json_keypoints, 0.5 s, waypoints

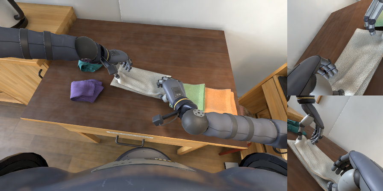R 408 -72 837, 43 23 -87, 87 14 46, 27, tips 15 25 124, 21 68 125, 4 67 125, -12 67 122, -28 69 109. L 501 93 841, 0 0 -100, -71 70 0, 42, tips 15 -18 124, 21 -75 125, 4 -75 126, -12 -74 122, -28 -76 110. Base. Head 0 62. Camera 114 0 1347, 47 0 -88, 0 -100 0
{"right": {"points": [356.2, -99.5, 942.2, 386.9, -75.3, 826.3, 428.1, -68.5, 848.2], "thumb": [15.1, 25.4, 124.3], "index": [21.0, 68.1, 125.2], "middle": [4.2, 67.0, 125.4], "ring": [-12.3, 67.3, 121.8], "little": [-28.0, 68.7, 109.1]}, "left": {"points": [501.3, 93.3, 961.2, 479.0, 114.8, 841.3, 522.8, 71.4, 841.2], "thumb": [15.2, -18.3, 124.3], "index": [21.2, -75.1, 125.1], "middle": [4.3, -74.9, 125.5], "ring": [-12.3, -73.6, 121.7], "little": [-27.6, -75.5, 109.8]}, "base": [0.0, 0.0, 0.000], "head": [0.000, 1.082]}

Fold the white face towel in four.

{"right": {"points": [358.0, -98.2, 944.7, 389.4, -74.1, 829.1, 429.7, -67.6, 850.6], "thumb": [15.2, 26.1, 124.2], "index": [20.9, 67.9, 125.0], "middle": [4.1, 68.1, 125.4], "ring": [-12.5, 67.2, 121.8], "little": [-27.8, 69.8, 109.0]}, "left": {"points": [499.4, 95.8, 963.0, 477.2, 117.6, 843.1, 520.7, 73.7, 842.9], "thumb": [14.8, -18.8, 124.0], "index": [20.9, -75.5, 125.0], "middle": [4.3, -74.6, 125.6], "ring": [-12.2, -74.7, 121.7], "little": [-27.3, -76.4, 109.4]}, "base": [-0.6, 0.0, 0.000]}
